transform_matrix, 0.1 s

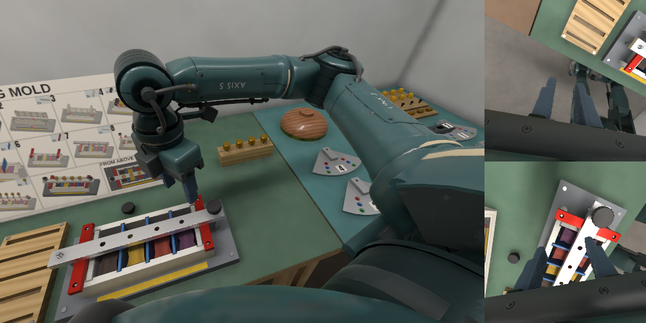R 378 -80 147, 0 -1 -100, -93 -37 0, 54. L 325 311 238, -1 -1 -100, 1 -100 1, 27. Base. Camera 99 -44 463, 61 -39 -69, -53 -85 0
right matrix: 0.372 -0.928 0.002 0.378 -0.928 -0.372 -0.010 -0.080 0.010 0.002 -1.000 0.147; gripper: 0.054
left matrix: 1.000 0.010 -0.008 0.325 0.010 -1.000 -0.009 0.311 -0.008 0.009 -1.000 0.238; gripper: 0.027
base: 0.000 0.000 0.000

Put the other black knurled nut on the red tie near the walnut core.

right matrix: 0.644 -0.765 0.005 0.420 -0.765 -0.644 -0.008 -0.040 0.010 0.002 -1.000 0.126
left matrix: 1.000 0.010 -0.008 0.326 0.010 -1.000 -0.010 0.311 -0.009 0.010 -1.000 0.238
